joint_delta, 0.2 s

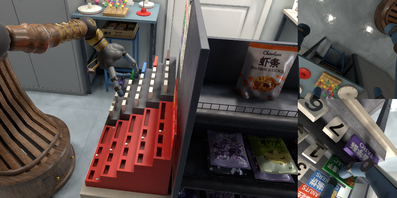R joints 17 72 -108 101 30 -72 -1, 711 107 75, 59 12 -80, -19 98 0, 195, tips 0 -141 158, -10 0 161, 0 140 160, -32 0 183. L joints -9 100 80 117 -104 -94 -20, 426 615 403, 0 0 -100, 0 -100 0, 195, tips 0 110 179, 110 0 179, 0 -110 179, -110 0 179. Torso joints 381. Camera 1040 -727 665, -21 75 -62, 96 29 4

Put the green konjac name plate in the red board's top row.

R502506506508507493497500t500500500i499500500m500500500r504500500
